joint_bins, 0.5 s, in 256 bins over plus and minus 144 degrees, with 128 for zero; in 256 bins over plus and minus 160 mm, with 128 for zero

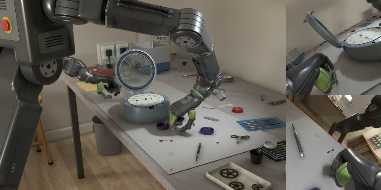R joints 70 54 -117 67 -51 77 27, 338 -372 9, -2 13 -99, -84 54 9, 0, tips 17 40 106, 19 52 108, 7 44 70, -10 41 63, -21 39 57. L joints 49 40 -96 99 -13 -25 92, 449 45 26, 16 -34 -93, -83 47 -31, 3, tips 17 -34 107, 18 -60 107, 6 -43 74, -10 -40 66, -21 -39 59. Torso joints 470. Base. Camera -638 -989 554, 74 59 -33, 61 -79 -4

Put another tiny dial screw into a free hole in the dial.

122 132 134 125 136 131 107 1 128 128 128 128 128 128 128 128 128 128 128 128 128 128 128 128 128 128 128 128 128 128 8 128 128 128 128 128 128 128 128 128 128 128 128 128 128 128 128 128 128 128
